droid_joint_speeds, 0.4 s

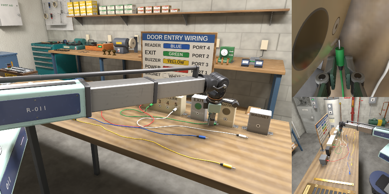R joints -8 86 206 206 12 -77 37, 942 169 878, 14 22 -97, -50 -83 -26, 12. Torso joints 665. Base. Camera 323 -562 1345, 34 88 -35, 93 -36 -1

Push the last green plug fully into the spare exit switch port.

[0.01, 0.06, -0.007, -0.007, 0.00, -0.06, 0.00, 1.00, 0.000, 0.000, 0.000, 0.000]
